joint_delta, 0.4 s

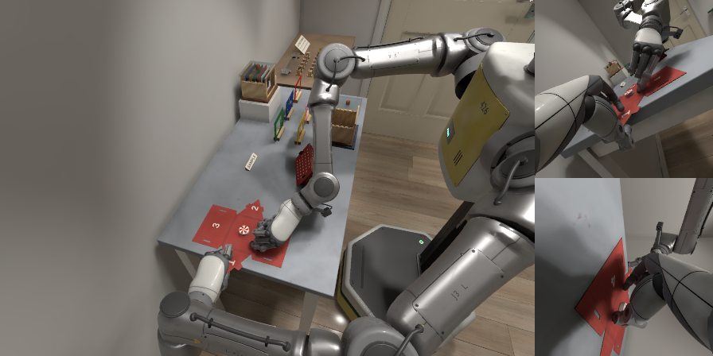R joints 94 5 -114 91 8 -52 60, 587 269 12, 77 -5 -64, 8 100 2, 30, tips 13 16 134, 15 78 135, 7 47 71, -11 44 64. L joints 41 56 -30 60 135 -85 -89, 640 366 -2, 5 -54 -84, -7 84 -54, 16, tips 16 -28 122, 18 -73 123, 7 -47 80, -11 -43 71. Torso joints 634. Base. Camera 432 631 678, 21 -64 -74, -96 -27 -4

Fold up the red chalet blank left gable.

R494499499495496506504499t500502500i501503501m500499504r500500503 L521556451653423582619499t499500500i500501501m500500500r500500500 B500500500
